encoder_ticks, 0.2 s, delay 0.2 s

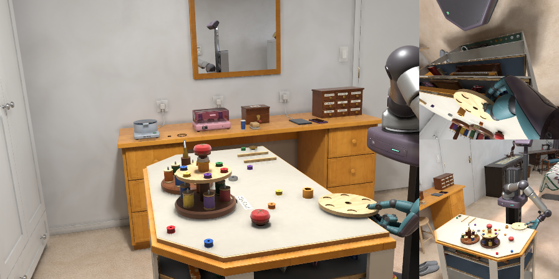R joints -50 67 26 74 -66 91 -29, 400 328 17, 61 -79 1, 0 -1 -100, 1, tips 15 38 124, 23 55 124, 6 54 125, -10 40 63, -21 39 57. Torso joints 663. Base. Camera 972 1120 432, -19 -96 -23, -98 21 -5
1476,2813,2340,2894,1296,3080,1722,1,15,38,124,23,55,124,6,54,125,-10,40,63,-21,39,57,663,0,0,2048

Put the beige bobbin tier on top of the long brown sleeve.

1462,2793,2328,2895,1295,3120,1710,0,16,52,119,22,50,123,5,44,120,-10,40,58,-21,40,53,663,0,0,2048
